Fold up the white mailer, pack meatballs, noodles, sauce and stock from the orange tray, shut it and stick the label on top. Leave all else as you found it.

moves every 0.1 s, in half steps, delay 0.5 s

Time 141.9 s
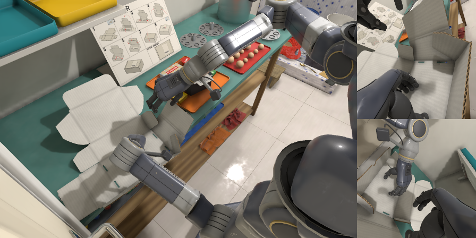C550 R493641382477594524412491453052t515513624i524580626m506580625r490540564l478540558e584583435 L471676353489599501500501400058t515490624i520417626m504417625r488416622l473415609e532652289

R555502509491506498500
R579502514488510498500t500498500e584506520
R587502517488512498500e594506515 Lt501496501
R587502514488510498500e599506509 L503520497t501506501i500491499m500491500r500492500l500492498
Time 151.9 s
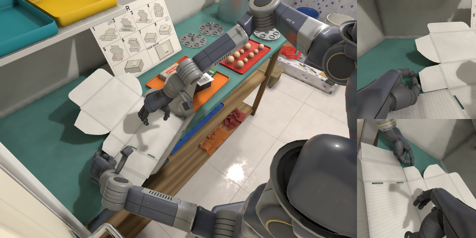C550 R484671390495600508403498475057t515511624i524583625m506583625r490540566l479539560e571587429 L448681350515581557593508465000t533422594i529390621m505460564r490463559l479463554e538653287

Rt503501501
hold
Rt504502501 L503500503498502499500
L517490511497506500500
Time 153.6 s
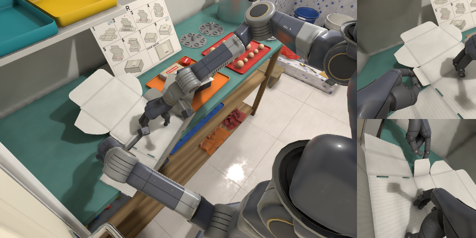C550 R484676389496600509403499475058t514510624i524583625m506583625r490540566l479539560e570589428 L458668353512596526575508434000t533422594i529392622m505460564r490463559l478463554e533652291

L507506524495508509500i501498499
hold
Ri499499500 L500500500
L498500499500500500500i500499500
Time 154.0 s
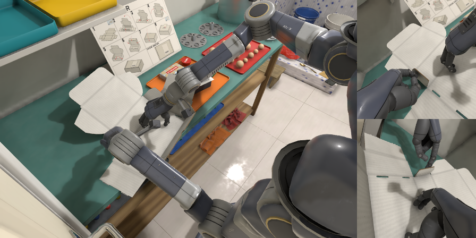C550 R484676389497600509403499475058t514510625i524583625m506583625r490540566l479539560e570589428 L460666359500599511562508422000t533422594i529392622m505460564r490463559l478463554e531651293

L497498497
L496484483
L494470466i500499499
L510470454502498501500
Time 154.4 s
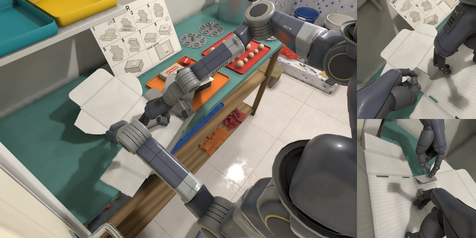C550 R484676389496600509403499475058t515510624i524584625m506583625r490540566l479539560e570589428 L461667363495600507557509418000t533422594i529390621m505460564r490463559l478463554e531651293

Rt507505501i500498501 L530472447503494503500
L548474441505492504500i499500500
L561478439506490505500i500501501
Rt507506500i500499500 L565482440507490504500
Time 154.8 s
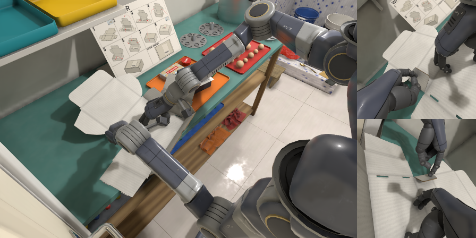C550 R484676389496600509403499475058t515510624i523584625m506583625r490540566l479539560e570589428 L460665360495600507557509418000t533422594i529390622m505460564r490463559l478463554e531651293

Rt503504500m500498500 L567488441507490504500
Rt501508499i500496499m500496499r500500498l500501498 L570502443508488506500
Rt501513499i500494499m500494499r500500497l501500497 L573516446508488509500
Rt501510499i500495499m500497499r500500497l501501497 L573524449510488510500
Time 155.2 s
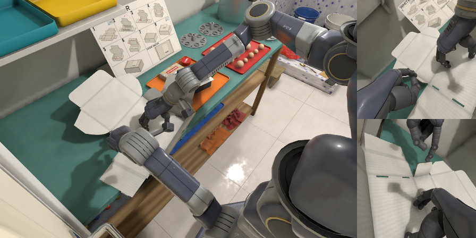C550 R484676389496600509403498475058t515510625i523583626m506583625r490540566l479539560e570589428 L468658348491599510561513422000t533422594i529389621m505460564r490463559l478463554e542654284

Rt502508500i500498500m500501500r500500497l501501497 L573528452511490509500
Rt502505500r500500497 L571532455511490509500
Rt502504501i500500501m500503501l500500498 L563538461511488509500
Rt502503500i500501500r500501499 L545548477506490505500
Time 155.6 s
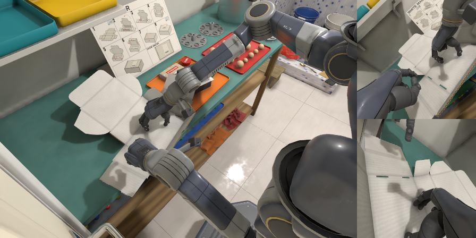C550 R484676389496600509403498475056t514510624i523582625m506580625r490540565l478539559e570589428 L483657335485598515566522428000t533422594i529390622m505460564r490463559l478463554e563652266

Rt502503500m500502500r500501500l500500501 L524558493502492501500
Rt502502500r500500502 L499560507
Ri501502500m500501500l500500502 L482552516
Rt502501501r500500502 L463520516498506499500
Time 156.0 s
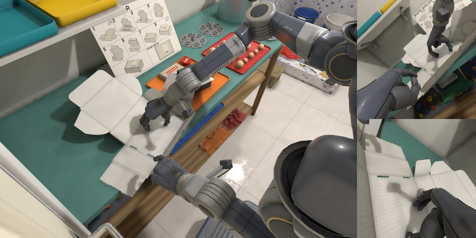C550 R484677389496600509403498475054t513511624i523580625m506580625r490540561l479540555e570589428 L499663325476595522570532437000t533422594i529390622m505460564r490463559l478463554e590633246

Rl500499502 L452490515498512499500
Rr500500502 L449478521500516500500
L452480527500520500500
L457486537498522499500
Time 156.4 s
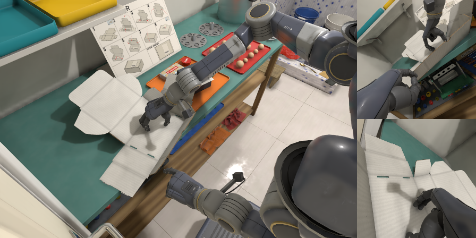C550 R484677389496600509403498475055t513511624i523580625m506582625r490541562l479540556e570590428 L503675325473594522573535441000t533422594i529390622m505460564r490463559l478463554e593631248

L464488543496524499500i500498499
L476488545493528496500
Rl500500501 L488488542489530494500i500497498
L505488538488530493500i500496498
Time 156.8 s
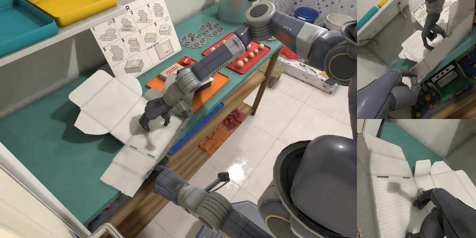C550 R484677389496600509403499475057t513510624i524581625m506582625r490541564l478539558e570589428 L493674329476594524566534434000t533422594i529392622m505460564r490463559l478463554e576641246

L521488531486528491500i501496498
L539492516487522494500i501497499
L547496505490516497500
L548504498i502499500
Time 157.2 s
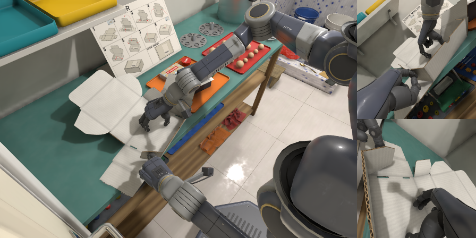C550 R484677389496600509403499475057t513510624i524581625m506582625r490541564l478539558e570589428 L486671338483596524552530420000t533422594i528392622m505460564r490463559l478463554e562650258

L539510496498502499500
L523508498
L508504499i501501501
L503502500i501502501
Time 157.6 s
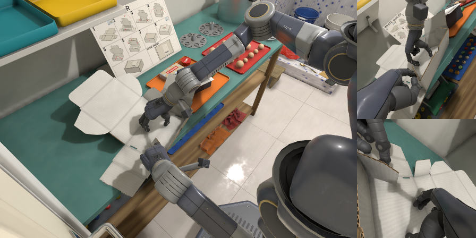C550 R484677389496600509403499475057t513510624i524581625m506582625r490541565l478539559e570589428 L492669343492598517537519409000t533422594i528389621m505460564r490463559l478463554e558652263

Li501503501
Li501502501
Li501502501
L499502502
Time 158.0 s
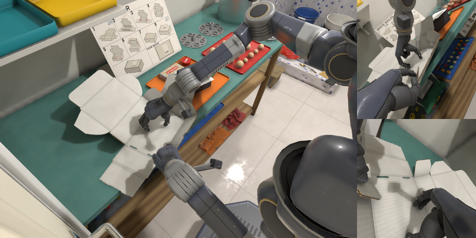C550 R484677389496600509403499475057t513510624i524581625m506582625r490541565l478539559e570589428 L499671342493598516535518408000t533422594i529388620m505460564r490463559l478463554e560651258

Li500501500
hold
Li500501500
Li500502500
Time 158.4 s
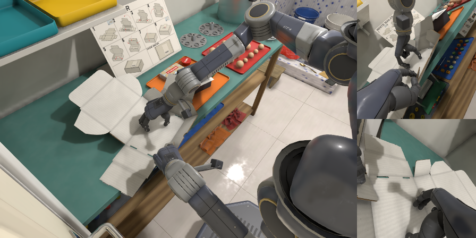C550 R484677389496600509403499475057t513510624i524581625m506582625r490541565l478539559e570589428 L499671342493598516535518408000t533422594i529389621m505460564r490463559l478463554e560651258

hold
L489494501502500501500
L470482501506496502500i500503501
L458472497507492504500i500502501
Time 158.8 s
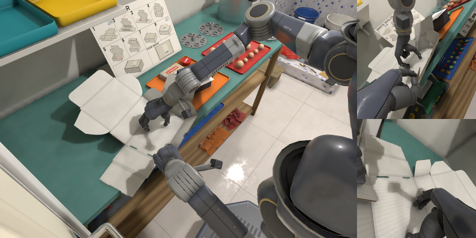C550 R484677389496600509403499475057t513510624i524581625m506582625r490541565l478539559e570589428 L499671343493598516535518408000t533422594i529389621m505460564r490463559l478463554e560651258

L460464488506490502500i499501501
L471470479506484502500i500499500
L481484469507476504500i500498500
L491500461508470506500
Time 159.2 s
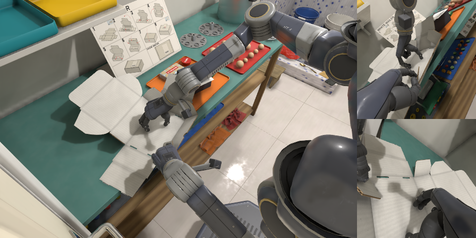C550 R484677389496600509403499475057t513510624i524581625m506582625r490541565l478539559e570589428 L496669343492598518536520409000t533422594i529391621m505460564r490463559l478463554e560651260

L494514457509466508500
L500522456509466508500
L506528455509466508500
L513536453509466508500
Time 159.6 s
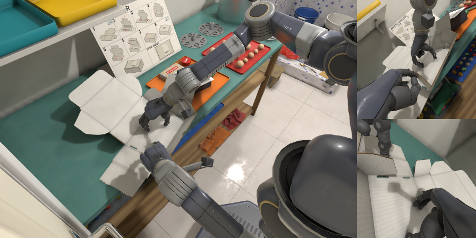C550 R484677389496600509403499475057t513510624i524581625m506582625r490541565l478539559e570589428 L489663338487597522547526416000t533422594i529391622m505460564r490463559l478463554e561651260

L522544448508466509500
L525548451506468508500
L521552458505470507500
L511556470503478505500
